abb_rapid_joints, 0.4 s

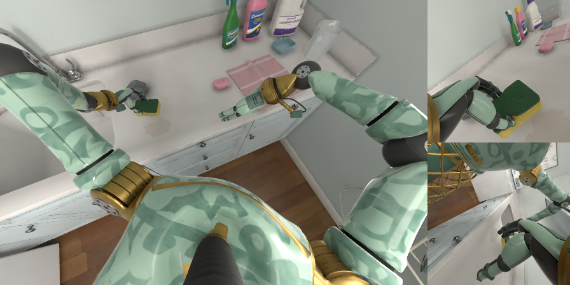R joints 114 18 68 82 -22 -55 -105, 381 53 182, 26 35 -90, -73 69 6, 76, tips 13 -5 104, 18 84 105, 3 84 105. L joints 152 41 -51 104 86 -39 -114, 347 430 87, 18 -27 -95, -94 -32 -9, 46, tips 13 -9 105, 18 -68 106, 4 -68 105. Torso joints 761. Camera 110 24 563, 36 14 -92, 36 -93 0
T_ROB_R: MoveAbsJ [113.6,17.9,68.4,82.0,-22.0,-54.9,-104.8], vmax, fine, tool0;
T_ROB_R: g_MoveTo 76.5;
T_ROB_R: Set_thumb [12.7,-5.4,104.4];
T_ROB_R: Set_index [17.6,83.6,105.2];
T_ROB_R: Set_middle [3.4,83.8,105.0];
T_ROB_L: MoveAbsJ [151.8,41.4,-50.6,103.6,86.3,-39.3,-113.6], vmax, fine, tool0;
T_ROB_L: g_MoveTo 46.1;
T_ROB_L: Set_thumb [13.1,-9.5,104.9];
T_ROB_L: Set_index [17.9,-68.2,105.6];
T_ROB_L: Set_middle [3.8,-68.0,105.5];
Set_torso [760.9];

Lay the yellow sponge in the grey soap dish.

T_ROB_R: MoveAbsJ [113.6,17.9,68.4,81.9,-22.0,-54.9,-104.9], vmax, fine, tool0;
T_ROB_R: g_MoveTo 76.9;
T_ROB_R: Set_thumb [13.2,-5.7,104.0];
T_ROB_R: Set_index [17.5,83.9,105.6];
T_ROB_R: Set_middle [3.5,83.7,105.3];
T_ROB_L: MoveAbsJ [150.8,40.4,-48.2,103.2,98.7,-32.4,-113.7], vmax, fine, tool0;
T_ROB_L: g_MoveTo 29.0;
T_ROB_L: Set_thumb [13.1,-16.5,103.9];
T_ROB_L: Set_index [17.9,-65.2,104.6];
T_ROB_L: Set_middle [3.8,-65.0,104.5];
